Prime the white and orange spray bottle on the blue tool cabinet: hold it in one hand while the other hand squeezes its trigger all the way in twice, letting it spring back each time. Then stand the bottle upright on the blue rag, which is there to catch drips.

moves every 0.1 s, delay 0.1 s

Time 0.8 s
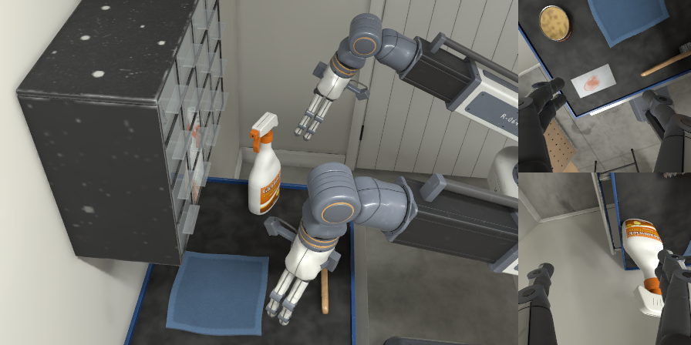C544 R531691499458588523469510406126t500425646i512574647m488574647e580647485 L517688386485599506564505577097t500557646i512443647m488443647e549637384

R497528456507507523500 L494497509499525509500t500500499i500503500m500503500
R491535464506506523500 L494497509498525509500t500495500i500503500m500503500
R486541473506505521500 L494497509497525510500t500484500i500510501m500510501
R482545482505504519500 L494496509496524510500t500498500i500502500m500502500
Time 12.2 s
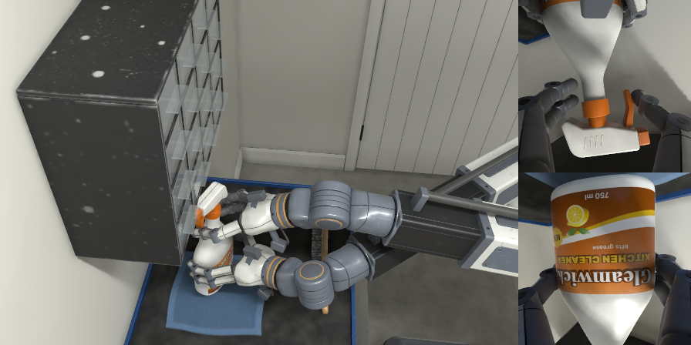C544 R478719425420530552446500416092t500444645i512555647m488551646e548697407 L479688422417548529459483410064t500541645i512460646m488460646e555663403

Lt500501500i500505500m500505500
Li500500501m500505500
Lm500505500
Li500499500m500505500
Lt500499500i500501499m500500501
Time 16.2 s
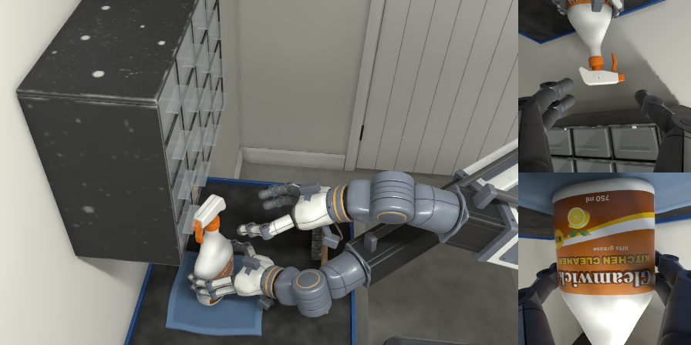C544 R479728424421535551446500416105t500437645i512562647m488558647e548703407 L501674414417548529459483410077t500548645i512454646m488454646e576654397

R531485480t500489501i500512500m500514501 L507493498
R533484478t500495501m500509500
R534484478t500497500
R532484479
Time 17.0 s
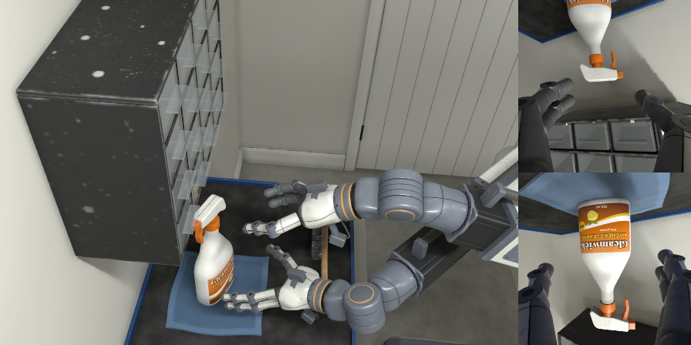C544 R498719412421535551446500416126t500425646i512574647m488574647e566696398 L503673413417548529459483410077t500548645i512454646m488454646e577653397

hold
hold
hold
hold
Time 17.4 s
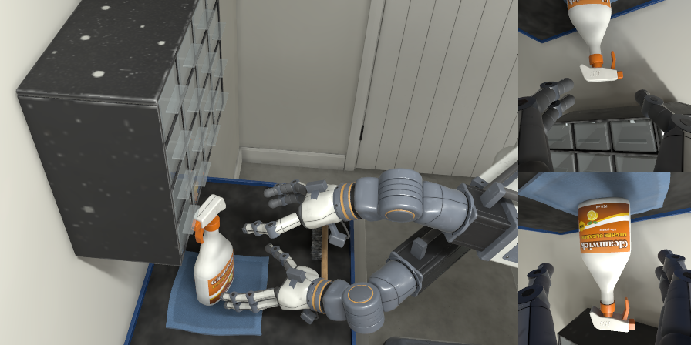C544 R498720412421535551446500416126t500425645i512574647m488574647e565696398 L503673413417548529459483410077t500548645i512454646m488454646e577653397

hold
hold
hold
hold
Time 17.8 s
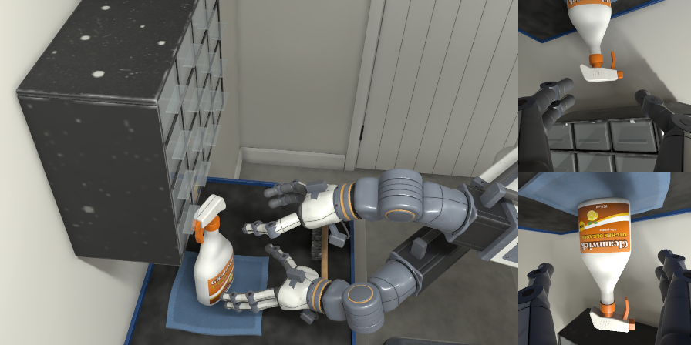C544 R498720412421535551446500416126t500425645i512574647m488574647e565696398 L503673413417548529459483410077t500548645i512454646m488454646e577653397

done
